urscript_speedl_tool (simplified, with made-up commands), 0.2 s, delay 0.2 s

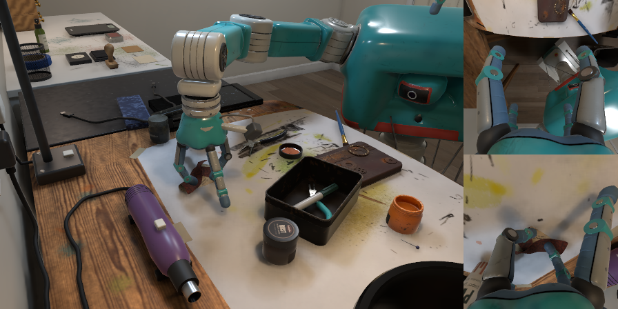R -46 357 516, 0 100 0, -90 -1 -43, 22, tips 0 -18 123, 94 0 110, 0 17 123, -96 0 108. L 416 92 621, 0 100 0, -97 0 26, 126, tips 0 73 123, 73 0 123, 0 -73 123, -73 0 123. Camera 369, 1 52 86, 100 -1 0

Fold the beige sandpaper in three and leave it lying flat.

right: speedl(in_tool([0.000, -0.007, -0.003, 0.00, 0.00, 0.00]), a=5)
right: rq_move(252)
right: set_thumb([0.000, 0.017, -0.006])
right: set_index([-0.028, 0.000, 0.021])
right: set_middle([0.000, -0.022, -0.009])
right: set_ring([0.028, 0.000, 0.017])
left: speedl(in_tool([0.000, 0.000, 0.000, 0.00, 0.00, 0.00]), a=5)
left: rq_move(0)
left: set_thumb([0.000, 0.000, 0.000])
left: set_index([0.000, 0.000, 0.000])
left: set_middle([0.000, 0.000, 0.000])
left: set_ring([0.000, 0.000, 0.000])
